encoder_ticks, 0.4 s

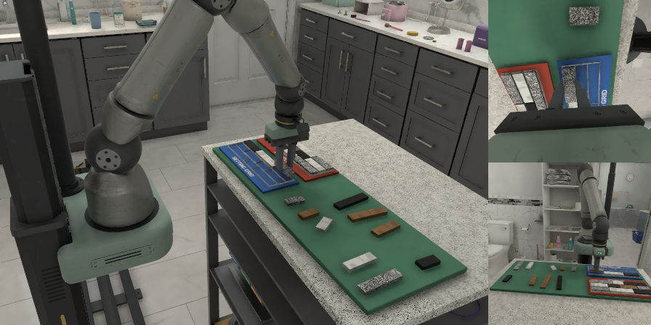R joints 22 28 31 117 -22 41 -66, 487 35 59, 0 0 -100, -100 0 0, 22. Torso joints 524. Base. Camera -64 -863 643, 38 79 -49, 91 -42 2
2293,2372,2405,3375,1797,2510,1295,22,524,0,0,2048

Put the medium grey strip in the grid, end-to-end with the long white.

2294,2375,2409,3378,1791,2507,1281,0,524,0,0,2048
